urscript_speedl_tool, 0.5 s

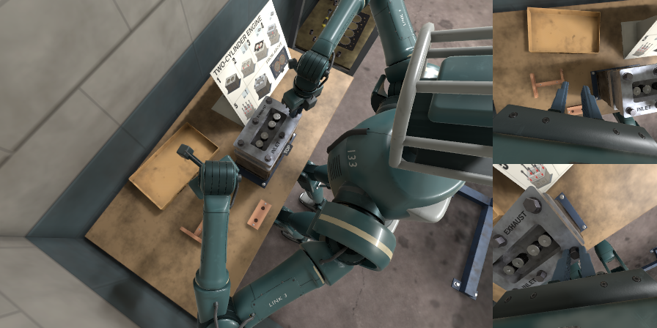R 157 678 407, 0 100 0, 83 0 56, 18. L -99 617 172, -21 94 27, 79 0 61, 25. Base. Camera 898, -1 95 32, 100 1 0

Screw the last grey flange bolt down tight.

speedl(in_tool([0.000, 0.001, 0.000, 0.00, -0.01, 0.78]), a=5) # right
rq_move(254) # right
speedl(in_tool([0.000, 0.000, 0.000, 0.00, 0.00, 0.00]), a=5) # left
rq_move(196) # left
set_base([0.000, 0.000, 0.000])
